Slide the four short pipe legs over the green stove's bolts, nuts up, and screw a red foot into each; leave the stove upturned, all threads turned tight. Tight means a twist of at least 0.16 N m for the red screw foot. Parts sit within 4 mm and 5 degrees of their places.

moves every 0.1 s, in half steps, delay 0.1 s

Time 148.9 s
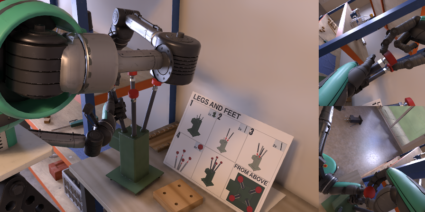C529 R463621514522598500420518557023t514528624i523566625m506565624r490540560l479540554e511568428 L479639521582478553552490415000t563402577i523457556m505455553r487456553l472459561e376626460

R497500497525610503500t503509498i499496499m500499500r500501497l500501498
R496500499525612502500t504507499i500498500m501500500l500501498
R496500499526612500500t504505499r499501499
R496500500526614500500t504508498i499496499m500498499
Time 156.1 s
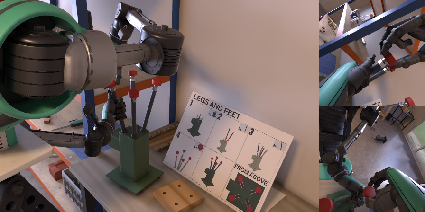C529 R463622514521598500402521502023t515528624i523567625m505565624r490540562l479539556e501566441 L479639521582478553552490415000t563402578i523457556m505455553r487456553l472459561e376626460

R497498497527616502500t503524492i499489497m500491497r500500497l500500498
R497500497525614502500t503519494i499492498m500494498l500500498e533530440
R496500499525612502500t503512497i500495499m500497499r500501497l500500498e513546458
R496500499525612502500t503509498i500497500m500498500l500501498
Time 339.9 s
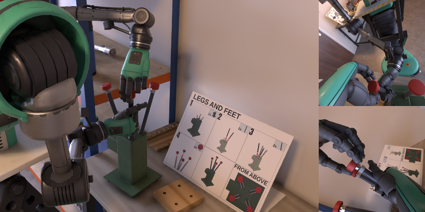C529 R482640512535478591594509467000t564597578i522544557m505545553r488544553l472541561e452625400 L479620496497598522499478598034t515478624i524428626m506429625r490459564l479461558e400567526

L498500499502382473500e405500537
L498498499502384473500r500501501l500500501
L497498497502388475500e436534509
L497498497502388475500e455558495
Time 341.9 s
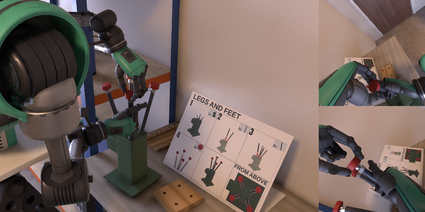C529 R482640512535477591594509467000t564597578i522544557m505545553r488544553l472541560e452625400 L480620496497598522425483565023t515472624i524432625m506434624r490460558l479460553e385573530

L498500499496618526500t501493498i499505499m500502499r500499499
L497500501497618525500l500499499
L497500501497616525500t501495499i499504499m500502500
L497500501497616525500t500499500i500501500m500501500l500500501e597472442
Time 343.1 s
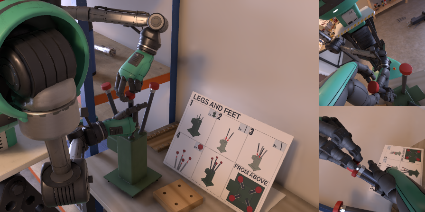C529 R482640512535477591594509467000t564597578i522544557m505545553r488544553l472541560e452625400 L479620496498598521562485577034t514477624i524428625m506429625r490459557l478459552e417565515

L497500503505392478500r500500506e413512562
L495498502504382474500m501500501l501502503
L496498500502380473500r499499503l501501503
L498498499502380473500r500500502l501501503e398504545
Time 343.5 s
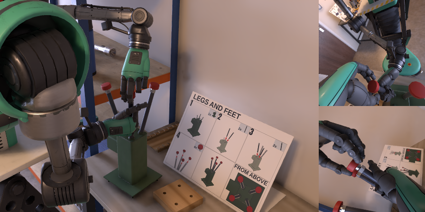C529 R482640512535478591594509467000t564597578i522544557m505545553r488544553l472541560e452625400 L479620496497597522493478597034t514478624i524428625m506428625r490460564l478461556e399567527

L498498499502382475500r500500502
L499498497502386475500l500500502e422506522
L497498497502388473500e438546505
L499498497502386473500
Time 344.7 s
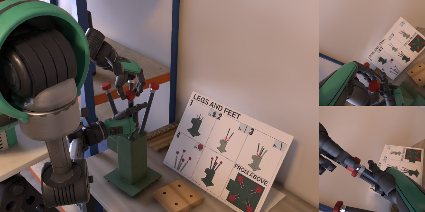C529 R482640512534478591594510467000t564597578i522544557m505545553r488544553l472541560e452625400 L480620496498598520420511441027t514474624i524432626m506433625r490460566l479461559e392584524

L497498501497604523500t503476492i499512497m500510496r500500497l500500497
L497498501497616523500t502476492i499514496m500511496r500500497e448450533
L497498501495616522500t501478492i498513496r500500497l500500498
L498498499495614522500t500480494i498512497m500509497r500500497l501499498
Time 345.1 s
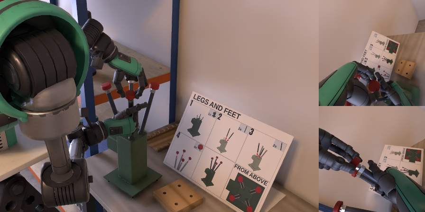C529 R482640512535478591594509467000t564597578i522544557m505545553r488544553l472541560e452626400 L479620496497598522400496506023t516472624i524433625m506434625r490460561l479461555e382575530

L498498499495614524500t500485496i499509498m500507498r500500497l501499498
L498498499495614524500t500487496i499508498m500506498l500499498
L497498501495616524500t500490497i499507498m500505498r500499498l500500498
L498498499495618524500t499492498i499506499m500504499l500499498
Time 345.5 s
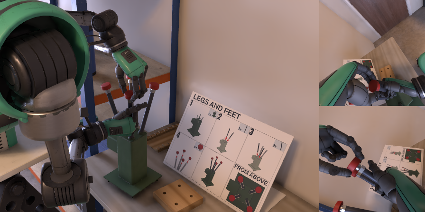C529 R481640512535477591594509467000t564597578i522544556m505545553r488544553l472541560e452626400 L479620496497598522436482574024t515472624i524432625m506434625r491460558l479459553e389571530

L498498499496618526500t499491498i499507499m500505499r499499498l500499499
L498498499497616525500t500486496i499509498m500507498r499499499
L498500499497616525500t501492498i500505499m500504499
L497500501497616525500t501499500i500500499m500500499r501500501l500501500e597468440
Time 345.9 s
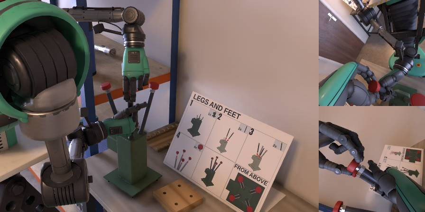C529 R481640512535478591594509466000t564597578i522544556m505545553r488544553l472541560e452626401 L480620496498598521513480597024t514472624i524433626m506434625r490458557l479459551e408569521

L497498501498596521500t501501500i500498500m500499500e577458449
L497496501499554513500t501501500i500497500m500498500
L497500501500518504500t500502500i500497500m500498500
Lt500502500i500497500m500498500
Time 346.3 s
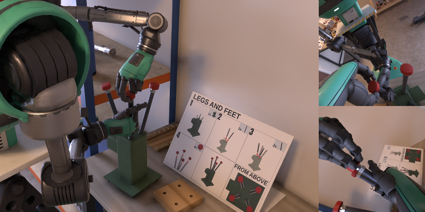C529 R482640512535478591594509467000t564597578i522544557m505545553r488544553l472541560e452625401 L479620496497598520563486576029t515475624i524430625m506431625r491458557l478460551e418564514

Lt500502500m500498500
L498498499501494498500
L498500499502458490500t500502500r499501502l500500502
L497500501503416482500m500499500l500501503e439508551
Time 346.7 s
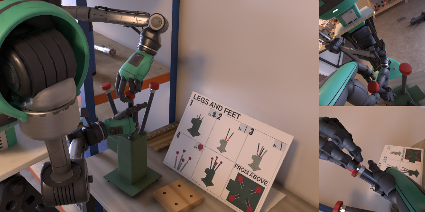C529 R482640512535478591594509467000t564597578i522544557m505545553r488544553l472541560e452625400 L480620496498598521561485578033t515477624i524428625m506429625r491459558l478460551e416565516

L497500503503388477500r499501506l501501506
L497498501503382475500m501499500
L497498501502380473500r500500504l500500504e395508552
L498498499502380473500r500500502l500500502
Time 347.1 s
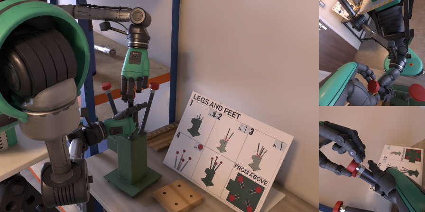C529 R482640512535478591594509467000t564597578i522544557m505545553r488544553l472541560e452625400 L479621496497598522489478597035t515478624i524428625m506428625r490460564l479461557e398567527

L498498499502382473500r500500502
L497498497502386475500e425514519
L497498497502388475500l500500501e445544504
L499498497502388473500
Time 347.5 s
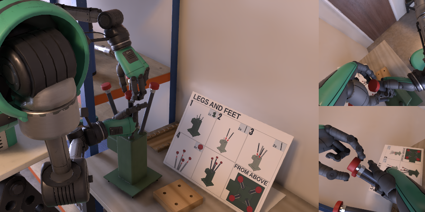C529 R482640512534478591594509467000t564597578i522544557m505545553r488544553l472541560e452625400 L479620496496598521420484558035t515478624i524428625m507428625r490460566l479461559e383570531

L498498499504384474500
L500498500504382474500i500501500m500501500
L501498498504382474500t500496500i500505500m500505500
L501498498506382474500
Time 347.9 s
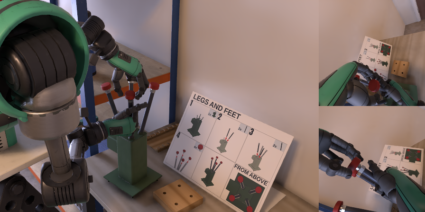C529 R482640512534478591594509467000t564597578i522544557m505545553r488544553l472541560e452625400 L479621496497598520402500483034t515478624i524429625m507429625r490460566l478461560e386578528

L501498498506416481500t500496500i500504500m500504500
L500498500503466493500t501495499i499503499m500502499
L497498501501530507500t503480494i498510497m499508496r500500498l501500498
L497498501500580517500t504467487i498515495m499514494r500500497
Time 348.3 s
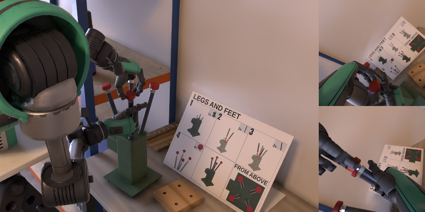C529 R482640512535478591594510467000t564597578i522544557m505545553r488544553l472541560e452625400 L480620496497598520419510442026t515474624i524433625m507433625r490460566l478461560e391582525

L497498501497608523500i498516495r500500497l501500497e440454536
L497498501495616524500t503469488i498518495m500514495r500500497
L498498499495616524500t502471489i498517495m500513495r500500497l501500497
L498498499494614521500t502474491i498515496m500511496r500500497
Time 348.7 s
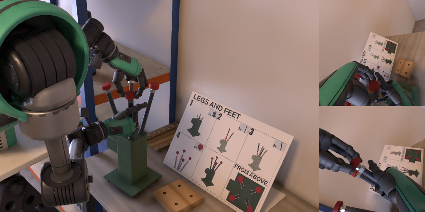C529 R482640512535478591594509467000t564598578i522544557m505545553r488544553l472541560e452625400 L479620496496598522401494510023t515472624i524433625m506435624r490460562l479461556e382574530

L498498499494612521500t501482494i499511497m500508497r500500497l500500498
L497498501495614524500t501487497i499508498m500505499r500499497l500500498
L497498501497616525500t500492498i499506498m500503499l500500498
L498498499496618526500t500494499i499505499m500502500r500499498l500499498
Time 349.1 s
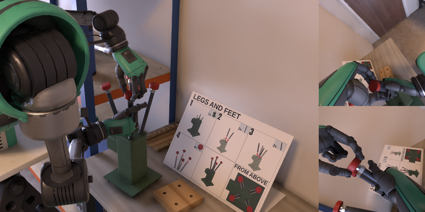C529 R481640512535478591594509467000t564597578i522544556m505545553r488544553l472541560e452625401 L479620496498598522439481577024t515472624i524432625m506434625r490460558l479461553e390571529

L498500499496618526500t500496499i499504499m500502500r500499499
L498500499496618526500t500494499i499506499m500504499
L497500501497616525500t500497499i500503499m500502499e600478445
L497500501497616525500t501500500i501500500m500500499r500501500l500501501
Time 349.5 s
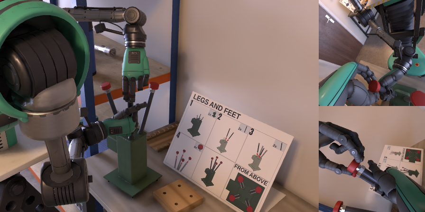C529 R481640512535478591594509466000t564597578i522544556m505545553r488544553l472541560e452625401 L480620496498598521507479598025t514473624i524432625m506433625r490459557l479460552e404570523

L497498503499588519500t501501500i500498500m500499500e569472452
L497498501500544511500t501501500i500498500m500498500
Lt500502500i500497500m500498500
Lt500503500i500497500m500498500
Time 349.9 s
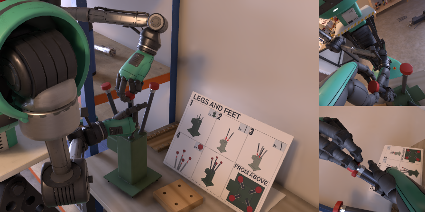C529 R482640512535478591594510466000t564597578i522544557m505545553r488544553l472541560e452626400 L480620496497598521563485576029t514475624i524430625m506431625r490460557l478461553e418565514

L497500501500500500500t500502500i500499500m500498500
Lm500499500
Lt500501500r500500502l501500502
L498498499501490498500r500500504l501501502
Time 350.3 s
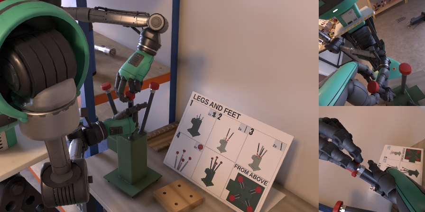C529 R482640512535478591594509467000t564597578i522544557m505545553r488544553l472541560e452626400 L479620496497598521563486576033t514477624i524428625m506429625r490460557l478461553e418565514

L498500499503450488500t501501500r500501504l500500504
L497500501502410479500r500500505e428510555
L497498503502386475500l500500503
L497498501502380475500r499499503
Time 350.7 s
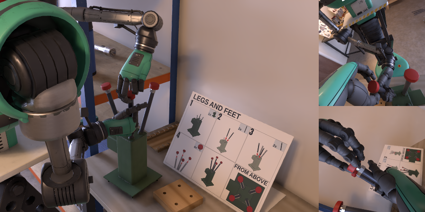C529 R482640512535478591594510467000t564597578i522544557m505545553r488544553l472541560e452626400 L479621496497598522527480594034t515478624i524428625m506429625r491460563l478461557e407567522

L498498499502380475500l501500502
L498498499502382473500e402502540
L498498499502384473500r500500501l500500501
L497498497502386475500e429520515
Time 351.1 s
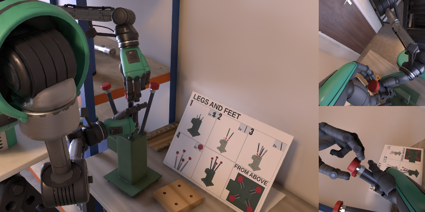C529 R482640512535478591594509467000t564597578i522544557m505545553r488544553l472541560e452626400 L479621496497598522455479587034t515478624i524428625m506429625r490459565l479461559e392568529

L497498497502388475500e449552499
L499498497504386474500
L500500500504384474500
L500498500504382474500t500499500i500502500m500501500
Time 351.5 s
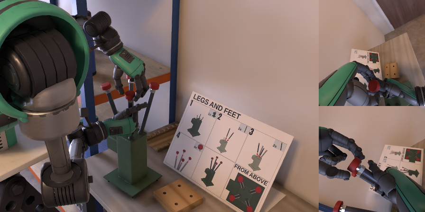C529 R481640512534478591594509467000t564598578i522544557m505545553r488544553l472541560e452626400 L479621496496598521402492519034t515478624i524428625m506429625r490460566l478461559e382576530

L501498498504382474500t500496500i500505500m500504500
L501498498506386474500
L501498498505426483500t500496500i499500500m500504500
L499498497504478495500t501492498i499504499m500503499
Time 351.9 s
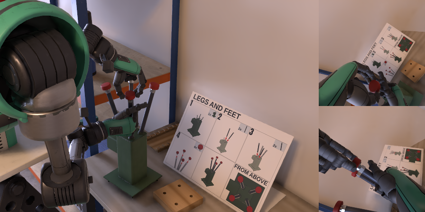C529 R482640512535478591594509467000t564598578i522544557m505545553r488544553l472541560e452626400 L479620496498598520417509444028t515475624i524432626m506432625r490460566l478461559e391585523

L498500499501542509500t503476492i498513496m500509496r500500497l501499498
L497500501499586519500t504468488i498517495m499513494
L497498501497610525500r500500497l501499497e442450537
L497498501497616525500t503468487i498519494m500515494r500500497
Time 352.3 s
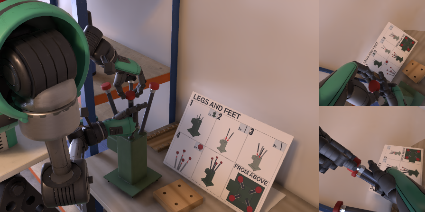C529 R482640512535478591594510467000t564598578i522544557m505545553r488544553l472541560e452626400 L479621496497598521403503475023t515471623i524433625m505434624r490460563l479460557e384580528

L500500500495618524500t503471489i498518495m500514495l500500498
L500500500493616523500t502476492i498515496m500511497r500500497l500500498
L497500501495616524500t501481494i498512497m500508498l500500498
L497500501495616524500t500487497i498509498m501505499r500499497l500499498
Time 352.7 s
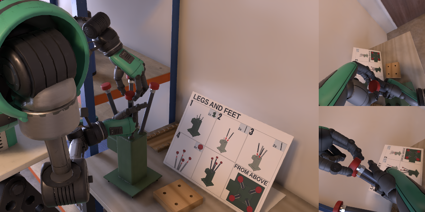C529 R481640512535478591594509467000t564598578i522544557m505545553r488544553l472541560e452625400 L479620496497598522415486552023t515472624i524433625m506435624r490460560l479460555e384573530

L497500501494618526500t500491498i499507498m501503499l500499498
L498500499496618526500t500494499i499505499m500502500r500499497l500499498
L498500499496618526500t500496499i499504499m500501500r500499498l500499498
L497500501497616525500t500497499i500503499m500501500r500499499l500500499
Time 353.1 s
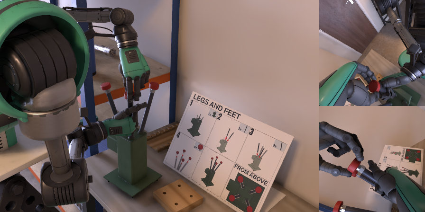C529 R481640512535478591594509467000t564597578i522544556m505545553r488544553l472541560e452625400 L480620496498598521482479596025t514473624i524433626m506434625r490459557l478459552e401571525

L497500501497616525500t500499500i500501500r500500501l500500501
L497500501497612525500t501500500i501500500m501500500e590460442
L497500501500576517500t501501500i500499500m500499500
L499498502501534507500t500501500i500498500m500498500
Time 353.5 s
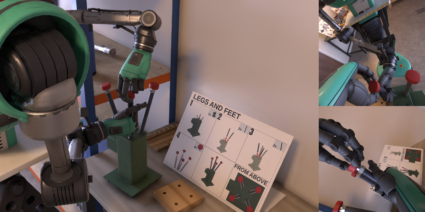C529 R481640512535478591594509466000t564598578i522544556m505545553r488544553l472541560e452625401 L479621496498598520551484585027t514474624i524432626m506433625r490458557l478459552e415567516

Lt499502500i500497500m500498500
L497498501500500500500t499503500i500496500m500497500
hold
L500500500500478496500t500502500r500501502l500501501
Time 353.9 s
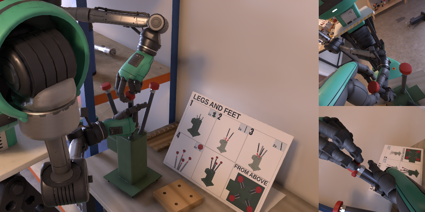C529 R481640512535478591594509467000t564598578i522544557m505545553r488544553l472541560e452625400 L479620496497598521563485576033t514477624i524428626m506429625r490458558l478459552e418565514

L500502500502436486500r500502503l501501503e454504540
L497500501503400477500i500501500r500502503l500500503
L495498502503384475500r500502503l501501504
L496498500502380475500r500500502l501502503e398510556
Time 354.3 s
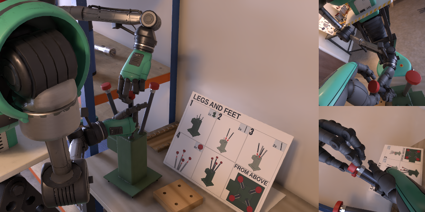C529 R482640512535478591594510467000t564598578i522544557m505545553r488544553l472541560e452626400 L480621496498598522520479596035t514478624i524428626m506429625r490461561l478459555e405567523

L498498499502380475500r500500502l501501503
L498498499502382473500r500500502
L497500497502384473500r500500502
L497500497502388475500l500500501e433534510
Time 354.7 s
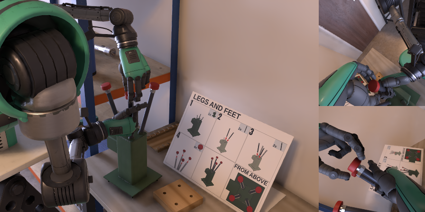C529 R482640512535478591594510467000t564598578i522544557m505545553r488544553l472541560e452625400 L479621496497598522441480578035t514478624i524429626m506429625r490461564l479461559e387567531

L499498497502388475500r500499501e456554497
L498498499504386474500r500499501
L501498498504384474500
L501498498504382474500t501496500i500505500m500504500
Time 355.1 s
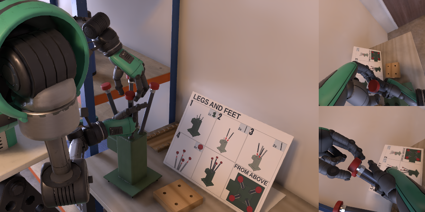C529 R481640512534478591594509467000t564598578i522544557m505545553r488544553l472541560e452626400 L479621496497598521401494513035t514478624i524429626m506429625r490460565l479461560e382576530

L501498498504382474500t501495500m500505500
L501498498505396476500t500497500i499502500m500502500
L498498499t501489497i499505498m500504498r500500499l500500499
L498498499503498499500t502478493i498511497m500509496r500500497l500500497
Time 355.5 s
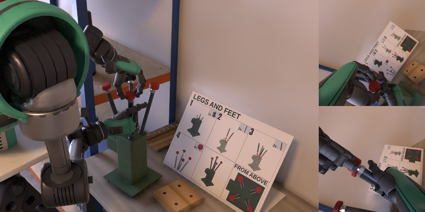C529 R482640512535478591594510467000t564598578i522544557m505545553r488544553l472541560e452626400 L479621496498598520419510442028t514475624i524432626m506432625r490460566l479461560e392585524

L497500501501556513500t504473490i498514496m499511495l501500497
L497498501498594521500i498514496m499511496r500500497e445456534
L497498501497612525500t503473491i498516495m500512496r500500497l501499498
L497498501495616524500t502475491l500500498
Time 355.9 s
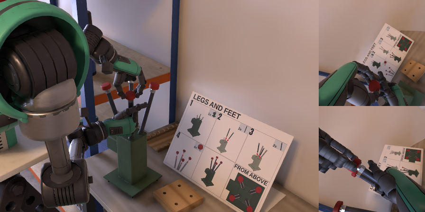C529 R481640512535478591594510467000t564598578i522544557m505545553r488544553l472541560e452625400 L479621496497598521402501480023t516471623i523432625m505434624r490460562l479461556e384578529

L498500499495616524500t501477492i499514496m500510496r500500497l500500498
L498500499495614522500t500483495i499511498m500507498l500500498
L498500499495614524500t498487497i499509498m500504499r500499497l500499498
L498500499494616526500t496491497i499507498m500502499l500499498
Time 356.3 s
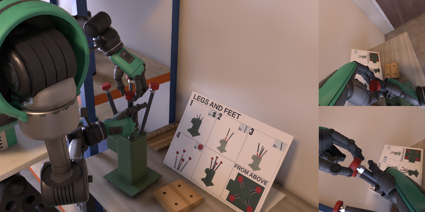C529 R481640512535478591594509466000t564597578i522543557m505545554r488544553l472541560e452625400 L479621496498597522418485555023t518472624i524432626m506435624r491460559l479460554e385572530

L498500499494618526500t494494498i499506498m501501499l500499498
L496500499495618524500t493496499i500506499m501499501r499499499
L496500500497618525500t495492498i499509498m501502500r499498499l500499499
L497500501497618525500t498492498i499508498m500503499r500499500
